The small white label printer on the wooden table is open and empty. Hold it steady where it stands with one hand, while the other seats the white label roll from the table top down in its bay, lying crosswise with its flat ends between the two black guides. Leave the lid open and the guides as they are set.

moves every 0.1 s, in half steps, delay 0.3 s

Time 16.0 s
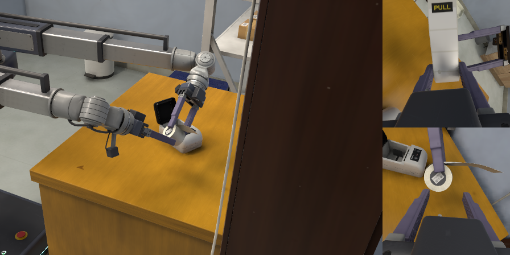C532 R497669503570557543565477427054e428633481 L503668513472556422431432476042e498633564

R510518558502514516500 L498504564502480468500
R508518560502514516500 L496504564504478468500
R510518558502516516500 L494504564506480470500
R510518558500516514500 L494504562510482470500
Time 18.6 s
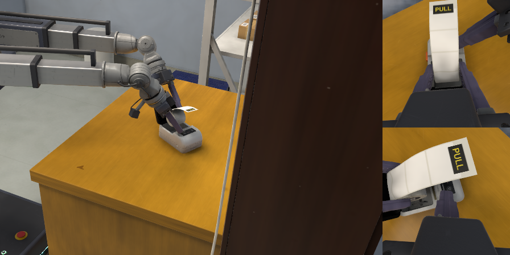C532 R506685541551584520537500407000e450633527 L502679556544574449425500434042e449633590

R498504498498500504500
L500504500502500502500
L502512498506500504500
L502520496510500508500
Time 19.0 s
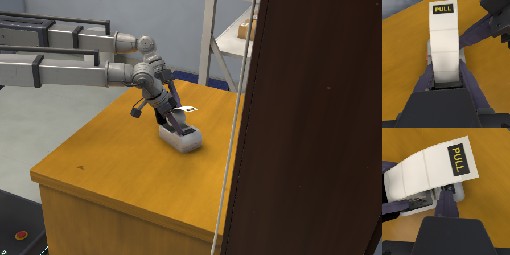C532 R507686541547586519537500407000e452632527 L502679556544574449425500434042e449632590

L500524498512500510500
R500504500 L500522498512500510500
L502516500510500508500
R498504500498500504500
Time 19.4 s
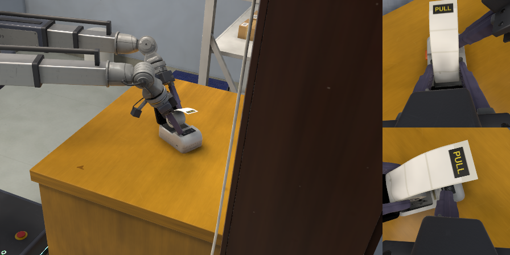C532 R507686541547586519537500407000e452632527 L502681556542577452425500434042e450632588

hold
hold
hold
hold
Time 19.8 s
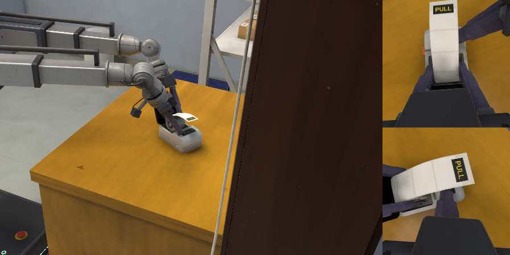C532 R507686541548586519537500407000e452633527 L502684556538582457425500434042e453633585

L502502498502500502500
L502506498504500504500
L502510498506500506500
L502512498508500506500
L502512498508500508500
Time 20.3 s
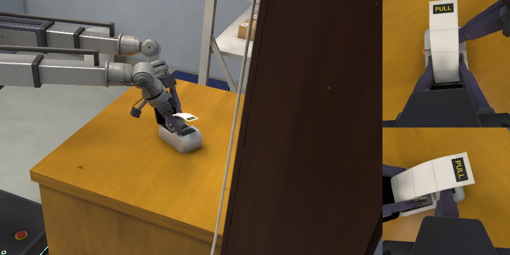C532 R507686541548586518537500407000e452633527 L502684556538582457425500434042e453633585

L502512498508500508500
L502512500508500508500
L502512500510500508500
L502512498510500508500
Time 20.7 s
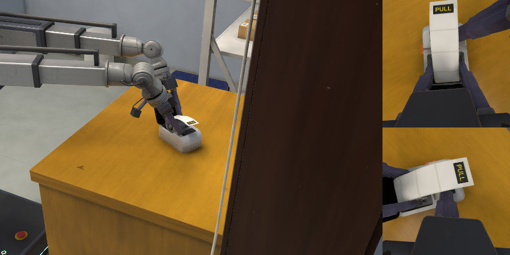C532 R507686541548586518537500407000e452633527 L502686556534585461425500434042e456633583

L502512498510502508500
L502510498508500508500
L502510498508500510500
L502510498508500510500
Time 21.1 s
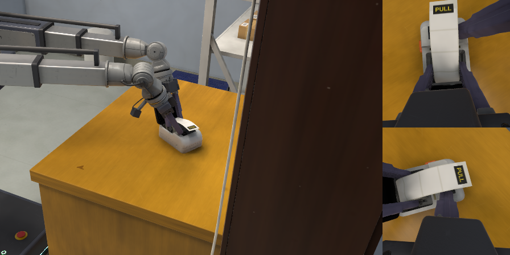C532 R507686541548586518536500407000e452633527 L502689556530589467425500434042e459633580

L502510498510500508500
L502508498508500506500
L502504498506500504500
L502502500
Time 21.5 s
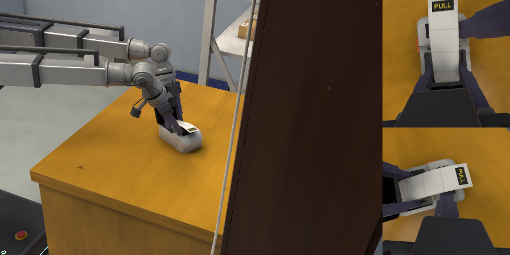C532 R507686541548586518536500407000e452633527 L502691555524593472425500434042e463633577

hold
hold
hold
hold
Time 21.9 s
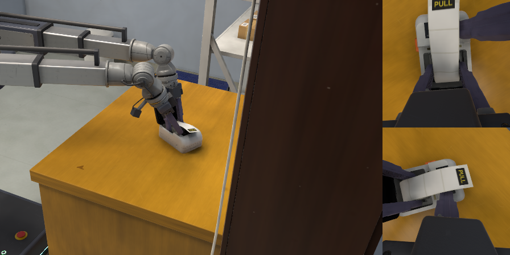C532 R507686541547586518536500407000e452633527 L502692555521595476425500434042e465633575

hold
hold
L500502498500500500510
L500502498500500502506
hold
L502500498500500500500
L502500500
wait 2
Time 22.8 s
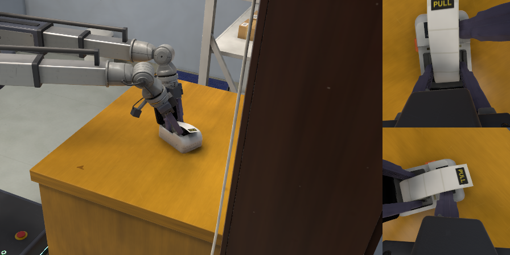C532 R507686541547586518536500407000e452633527 L502692555521595476425500434047e465633575

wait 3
R500498500 L500494498
R500486500e504482500 L500482498e500482500
R500468500e504466500 L500466500e500466500
R498448500e498456498 L498448500e498456502
R496436500e492450498 L498436500e496450506
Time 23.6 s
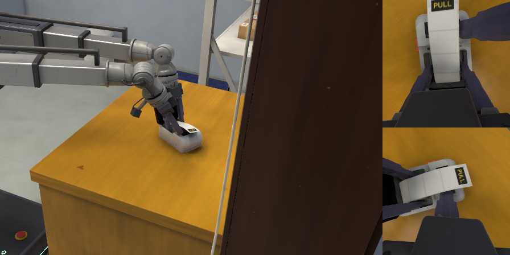C532 R507686541547587518537500407000e452631528 L502691555521595476425500434048e465631575

R498434498e490450496 L498434500e494450506
R498438498e494452498 L498436500e496452504
R498440500e498452498 L498438498e498452502
R498440500e498452500 L500438498e500452500
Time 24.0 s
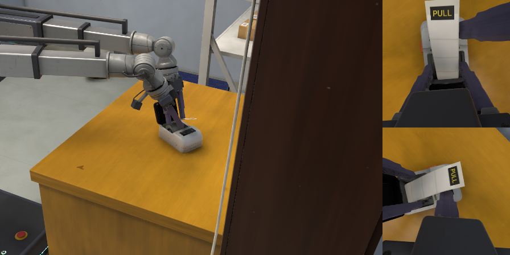C532 R507677541547586519537500407000e452622527 L503682555522594475425500434048e464622575

R498440500e498452500 L498440500e500452500
R500440500e500452500 L498440500e500452500
R498444500e502452500 L498442500e500452500
R498454500e508452502 L498450498e506452496
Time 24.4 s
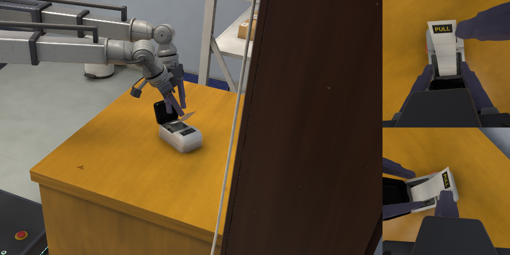C532 R507667541548586519537500407000e452612527 L503672555522594474425500434048e464612575

R498468498e508466502 L498466498e506466496
hold
hold
L500500500
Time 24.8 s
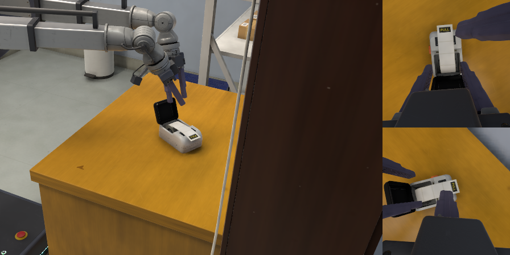C532 R506659541547587518537500407000e452604527 L503664555521594475425500434048e464604575

hold
hold
hold
hold
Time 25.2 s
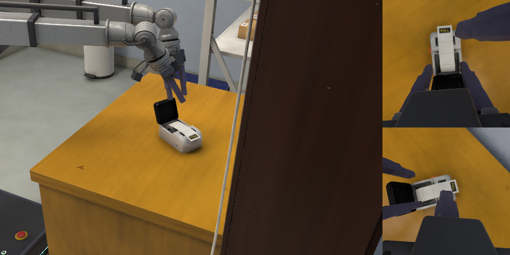C532 R507657540546587518537500407000e453603528 L503662555521595476425500434048e465603575

hold
hold
hold
hold
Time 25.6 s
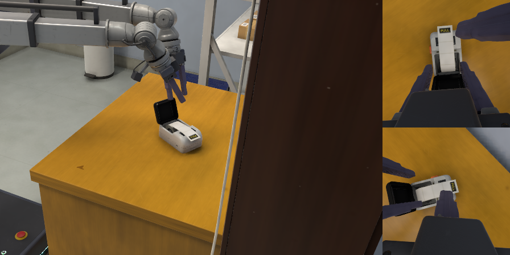C532 R507657540546587518537500407000e453603527 L503662555521595476425500434048e465603575

hold
hold
hold
hold
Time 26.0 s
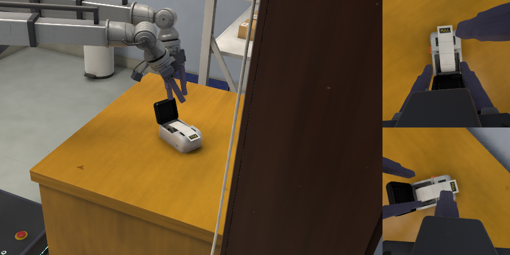C532 R507657540546587518537500407000e453603527 L503662555521595476425500434048e465603575

done
